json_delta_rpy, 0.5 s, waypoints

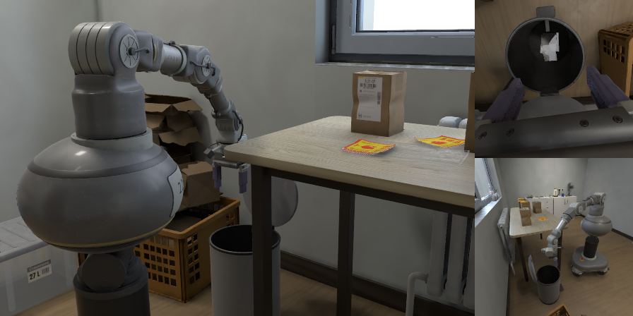R 294 575 536, 0 0 -100, -77 63 0, 94. Camera 234 -1059 1061, 5 97 -25, 100 -6 -2

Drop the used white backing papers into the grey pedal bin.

{"done": true}
